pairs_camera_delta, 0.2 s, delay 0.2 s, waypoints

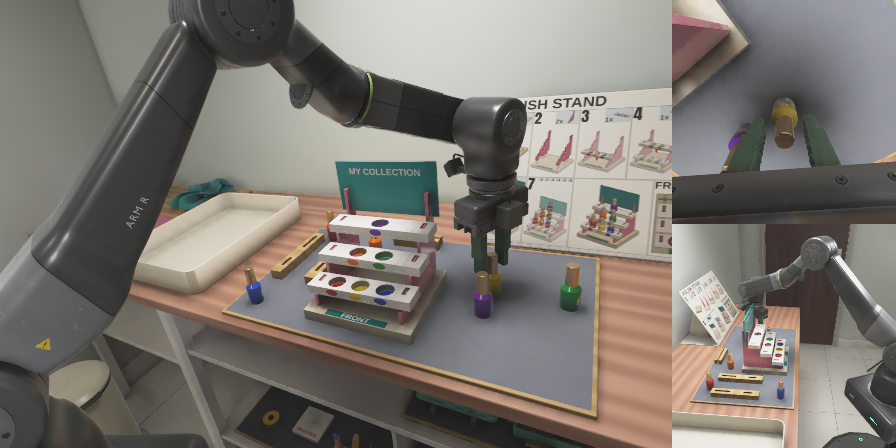R 253 62 660, 16 90 41, 87 -33 38, 36. Base. Camera 436, -16 -90 -41

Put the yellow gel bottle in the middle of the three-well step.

position x=+1 y=+0 z=+0 rotation rx=-0.3 ry=+0.1 rz=-0.1 grip=-36 | base forward=+0 left=+0 turn_left=+0.0
